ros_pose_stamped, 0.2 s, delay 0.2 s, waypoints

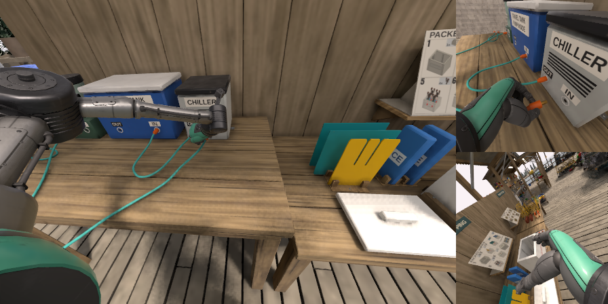R 330 -398 528, 92 -1 -39, -5 -100 -7, 96, tips 15 -12 123, 21 106 124, 4 106 125, -13 107 122, -28 104 102. L 626 315 86, 60 6 -80, 11 -99 1, 4, tips 17 -34 124, 16 -61 125, 7 -46 62, -11 -43 56, -22 -42 51. Base. Head 20 30. Camera 157 31 424, 72 30 -62, 34 -94 -6
right_pose: {position: {x: 0.3304, y: -0.3976, z: 0.5282}, orientation: {x: -0.833, y: 0.039, z: -0.551, w: 0.018}}
right_gripper: {position: 0.0960}
right_thumb: {thumb_x: 0.0149, thumb_y: -0.0120, thumb_z: 0.1231}
right_index: {index_x: 0.0211, index_y: 0.1056, index_z: 0.1242}
right_middle: {middle_x: 0.0039, middle_y: 0.1063, middle_z: 0.1253}
right_ring: {ring_x: -0.0125, ring_y: 0.1067, ring_z: 0.1216}
right_little: {little_x: -0.0281, little_y: 0.1044, little_z: 0.1022}
left_pose: {position: {x: 0.6263, y: 0.3154, z: 0.0858}, orientation: {x: -0.947, y: -0.053, z: -0.316, w: 0.013}}
left_gripper: {position: 0.0039}
left_thumb: {thumb_x: 0.0169, thumb_y: -0.0345, thumb_z: 0.1236}
left_index: {index_x: 0.0158, index_y: -0.0612, index_z: 0.1248}
left_middle: {middle_x: 0.0068, middle_y: -0.0455, middle_z: 0.0622}
left_ring: {ring_x: -0.0106, ring_y: -0.0431, ring_z: 0.0558}
left_little: {little_x: -0.0218, little_y: -0.0419, little_z: 0.0507}
base: {forward: 0.0000, left: 0.0000, turn_left: 0.000}
head: {pan: 0.351, tilt: 0.519}

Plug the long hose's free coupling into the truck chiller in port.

right_pose: {position: {x: 0.3293, y: -0.3971, z: 0.5286}, orientation: {x: -0.833, y: 0.039, z: -0.552, w: 0.018}}
left_pose: {position: {x: 0.5497, y: 0.3510, z: 0.1240}, orientation: {x: -0.942, y: 0.060, z: -0.330, w: -0.029}}
left_gripper: {position: 0.0000}
left_thumb: {thumb_x: 0.0228, thumb_y: -0.0685, thumb_z: 0.1065}
left_index: {index_x: 0.0226, index_y: -0.0273, index_z: 0.1058}
left_middle: {middle_x: 0.0059, middle_y: -0.0453, middle_z: 0.0620}
left_ring: {ring_x: -0.0100, ring_y: -0.0428, ring_z: 0.0554}
left_little: {little_x: -0.0215, little_y: -0.0415, little_z: 0.0505}
base: {forward: 0.0000, left: -0.0005, turn_left: 0.000}
